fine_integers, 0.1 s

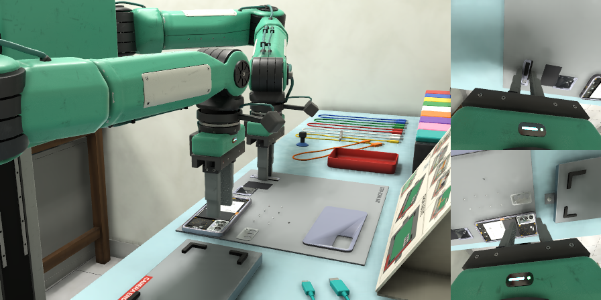R 509 -103 47, 0 0 -100, 4 -100 0, 43. L 491 181 12, 0 0 -100, -1 -100 0, 18. Base. Camera 808 -786 337, -38 89 -26, 92 39 0
50890,-10319,4660,31374,626,36,4342,49051,18060,1204,31397,-116,-28,1769,0,0,0

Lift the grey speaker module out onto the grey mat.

50885,-10347,4179,31417,628,73,4342,49062,18007,1164,31404,-108,-47,1635,3,1,4
